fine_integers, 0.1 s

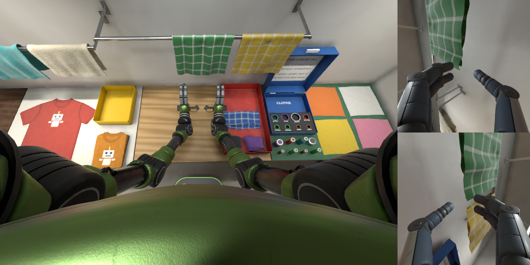R 629 -114 308, 71 0 71, -71 -1 71, 37, tips 0 -28 146, 12 27 147, -12 26 147. L 628 82 309, 71 0 71, 71 1 -71, 37, tips 0 27 146, 12 -27 147, -12 -26 147. Base. Head 0 69. Camera 89 0 1015, 36 0 -93, 0 -100 0
62864,-11378,30820,6153,6157,14911,3721,0,-2783,14563,1151,2667,14704,-1151,2628,14689,62792,8156,30882,-6129,6123,-14740,3685,0,2739,14571,1151,-2667,14660,-1152,-2645,14664,0,0,0,5,11990

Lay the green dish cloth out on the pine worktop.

63239,-11383,31269,6160,6163,14909,3735,0,-2723,14556,1151,2676,14699,-1152,2581,14680,63066,8204,31284,-6128,6121,-14739,3681,0,2671,14566,1151,-2676,14655,-1151,-2597,14658,-3,5,1,25,11971
